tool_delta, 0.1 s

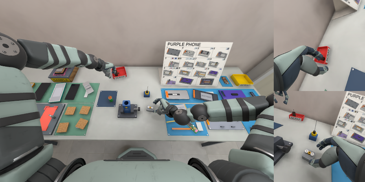R 110 573 280, -55 83 11, 20 0 98, 46, tips 13 10 105, 20 69 106, 5 68 105, -8 34 55. L -167 497 478, 1 100 1, -43 1 -90, 31, tips 13 -18 104, 20 -61 106, 5 -61 105, -8 -34 55. Base. Head 0 55. Camera 621, 0 82 57, 100 0 0

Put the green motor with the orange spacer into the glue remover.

R500500500500500500499t500500499i500500500m500500500r500501501 L522549496499501513499t500501500i500500500m500500500r500501500 E501500
